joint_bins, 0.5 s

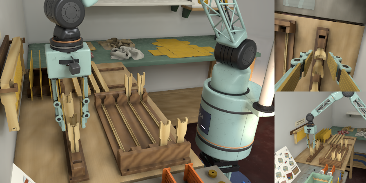R joints -24 36 94 0 51 108, 767 328 163, 0 0 -100, 99 10 0, 47. Torso joints 57. Base. Camera 743 1097 621, -21 -88 -42, -98 21 4

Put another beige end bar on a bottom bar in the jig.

128 129 129 128 126 128 0 128 128 128 128
